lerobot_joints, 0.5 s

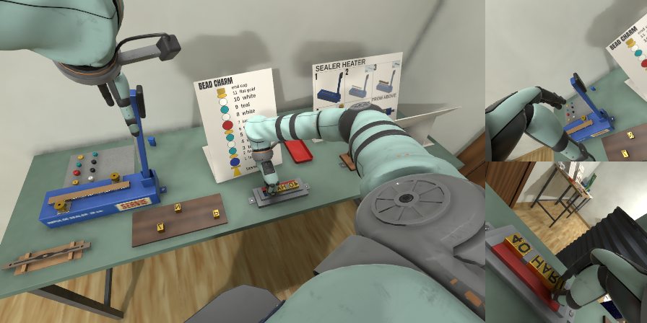R joints 49 61 -74 73 142 -110 -109, 352 -375 41, -4 1 -100, -95 32 4, 9, tips 13 24 105, 13 52 106, 6 37 53. L joints 128 31 -92 97 115 -89 121, 434 -75 426, 0 0 -100, -100 0 0, 81, tips 13 10 103, 18 -89 104, 3 -90 105. Torso joints 334. Base. Camera 79 -49 661, 52 -40 -76, -59 -81 3
{"right_j1.pos": 48.8, "right_j2.pos": 61.1, "right_j3.pos": -73.7, "right_j4.pos": 73.3, "right_j5.pos": 141.7, "right_j6.pos": -110.5, "right_j7.pos": -109.2, "right_grip.pos": 11, "right_thumb_x.pos": 13.1, "right_thumb_y.pos": 23.6, "right_thumb_z.pos": 104.6, "right_index_x.pos": 12.7, "right_index_y.pos": 52.4, "right_index_z.pos": 105.9, "right_middle_x.pos": 5.8, "right_middle_y.pos": 37.4, "right_middle_z.pos": 53.3, "left_j1.pos": 128.3, "left_j2.pos": 30.6, "left_j3.pos": -92.2, "left_j4.pos": 97.4, "left_j5.pos": 114.6, "left_j6.pos": -88.6, "left_j7.pos": 121.1, "left_grip.pos": 100, "left_thumb_x.pos": 12.7, "left_thumb_y.pos": 10.3, "left_thumb_z.pos": 103.3, "left_index_x.pos": 17.8, "left_index_y.pos": -89.0, "left_index_z.pos": 104.3, "left_middle_x.pos": 3.4, "left_middle_y.pos": -89.5, "left_middle_z.pos": 105.2, "t1.pos": 334.2, "forward.pos": 0.0, "left.pos": 0.0, "turn_left.pos": 0.0}

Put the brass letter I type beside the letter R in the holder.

{"right_j1.pos": 47.2, "right_j2.pos": 62.9, "right_j3.pos": -72.5, "right_j4.pos": 76.5, "right_j5.pos": 138.2, "right_j6.pos": -106.8, "right_j7.pos": -110.3, "right_grip.pos": 0, "right_thumb_x.pos": 13.8, "right_thumb_y.pos": 32.4, "right_thumb_z.pos": 102.5, "right_index_x.pos": 14.2, "right_index_y.pos": 41.8, "right_index_z.pos": 102.8, "right_middle_x.pos": 5.8, "right_middle_y.pos": 37.4, "right_middle_z.pos": 53.3, "left_j1.pos": 128.3, "left_j2.pos": 30.6, "left_j3.pos": -92.2, "left_j4.pos": 97.3, "left_j5.pos": 114.6, "left_j6.pos": -88.7, "left_j7.pos": 121.1, "left_grip.pos": 100, "left_thumb_x.pos": 12.7, "left_thumb_y.pos": 10.3, "left_thumb_z.pos": 103.3, "left_index_x.pos": 17.8, "left_index_y.pos": -89.0, "left_index_z.pos": 104.3, "left_middle_x.pos": 3.4, "left_middle_y.pos": -89.5, "left_middle_z.pos": 105.2, "t1.pos": 334.3, "forward.pos": 0.1, "left.pos": 0.0, "turn_left.pos": 0.0}
